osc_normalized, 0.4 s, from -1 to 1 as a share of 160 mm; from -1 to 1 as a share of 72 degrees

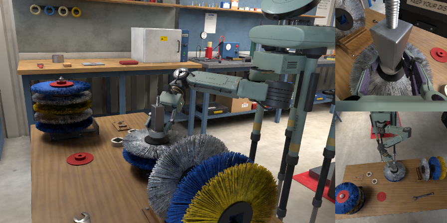R 789 166 157, 58 55 -60, 69 -73 0, 58. Base. Camera 1053 1009 502, -32 -90 -31, -95 32 4

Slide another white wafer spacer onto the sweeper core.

[0.000, -0.001, -0.073, 0.000, 0.000, 0.000, 0.18, 0.000, 0.000, 0.000]
